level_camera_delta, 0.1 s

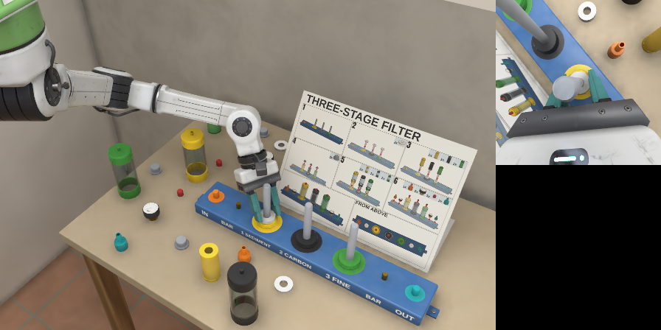R 17 935 848, 22 86 -47, -90 0 -43, 38. Base. Camera 1002, -2 68 74, 100 3 0

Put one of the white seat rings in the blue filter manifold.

R500500500500500500519 B500500500
